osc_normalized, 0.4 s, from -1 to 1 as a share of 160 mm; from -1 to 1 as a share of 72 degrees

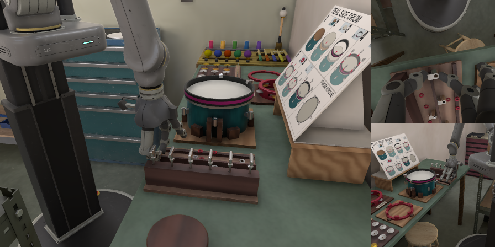R 466 81 39, -2 6 -100, -32 95 7, 21, tips 0 -24 176, 30 104 172, 0 21 178, -30 106 172. Base. Camera 954 -342 468, -59 65 -47, 75 66 -2

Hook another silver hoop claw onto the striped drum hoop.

[0.003, 0.002, 0.164, 0.000, 0.000, 0.000, 0.92, 0.000, 0.000, 0.000, 0.000, 0.000, 0.000, 0.000, 0.000, 0.000, 0.000, 0.000, 0.000, 0.000, 0.000, 0.000]
